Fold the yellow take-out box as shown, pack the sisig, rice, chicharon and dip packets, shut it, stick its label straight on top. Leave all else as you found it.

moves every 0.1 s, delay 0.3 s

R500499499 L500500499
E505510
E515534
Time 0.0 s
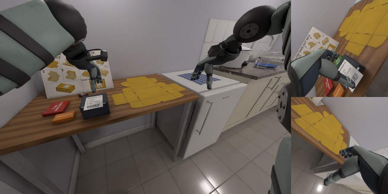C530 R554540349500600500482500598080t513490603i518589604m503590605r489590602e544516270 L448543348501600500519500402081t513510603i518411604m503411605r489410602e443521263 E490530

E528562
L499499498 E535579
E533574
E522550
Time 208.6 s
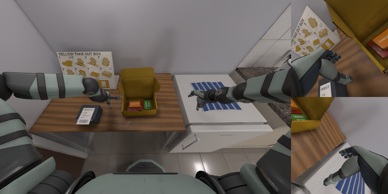C552 R570624338500600500482500598080t513489603i518588605m504590606r489590603e577518274 L437634345501600492532492406064t513499605i518422606m503422605r489421603e405545289 E500552

L460502530502491501500
L460502530502491501500
L460502530502491501500
L461501531502492501500
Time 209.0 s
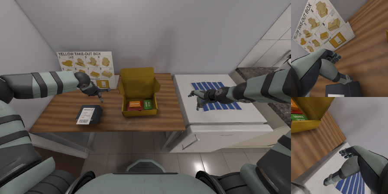C552 R570624338500600500482500598080t513489603i518588605m504590606r489590603e577518274 L417636359501600495547495412064t513499605i518422606m503422605r489421603e401550289 E500552

L461500531502492502500
L461498531503492502500
L461499530503492501500
L464506528502494501500
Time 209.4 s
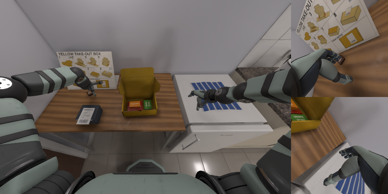C552 R570624338500600500482500598080t513489603i518588605m504590606r489590603e577518273 L401637372501600497557497418064t513499605i518422606m503422605r489421603e403554292 E500552

L471513524501496501500
L484509514
L495502504
hold
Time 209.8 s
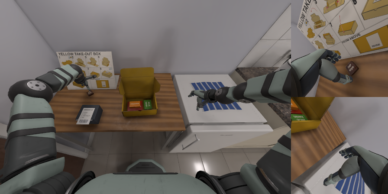C552 R570624338500600500482500598080t513489603i518588605m504590606r489590603e577518273 L385639385500600499565499424064t513499605i518422606m503422605r489421603e410564300 E500552

hold
hold
hold
hold
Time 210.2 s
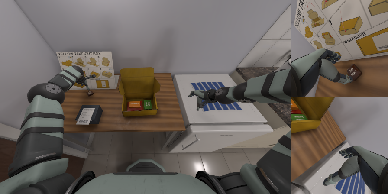C552 R570624338500600500482500598080t513489603i518588605m504590606r489590603e577518273 L383641387500600499566500425064t513499605i518422606m503422605r489421603e414570303 E500552

L500499498
hold
hold
hold
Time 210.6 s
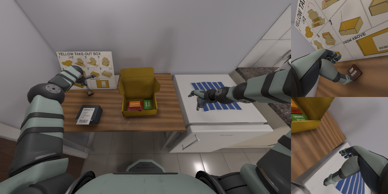C552 R570624338500600500482500598080t513489603i518588605m504590606r489590603e577518273 L383641387500600499566500425064t513499605i518422606m503422605r489421603e414571303 E500552

hold
L500512497
L500526496
L500531496
L501529497
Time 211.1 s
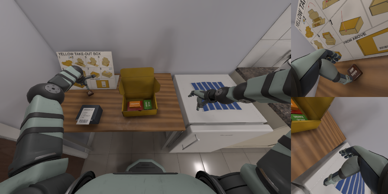C552 R570624338500600500482500598080t513489603i518588605m504590606r489590603e577518273 L382642387500600500566500425064t513499605i518422606m503422605r489421603e414570303 E500552

L501521497
L501513497
L501509498
L501509498
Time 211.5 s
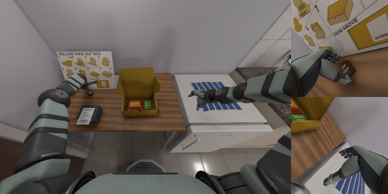C552 R570624338500600500482500598080t513489603i518588605m504590606r489590603e577518273 L382655386500600499566499425064t513499605i518422606m503422605r489421603e414578304 E500552

L501505498
hold
hold
Lm500502500r500501500
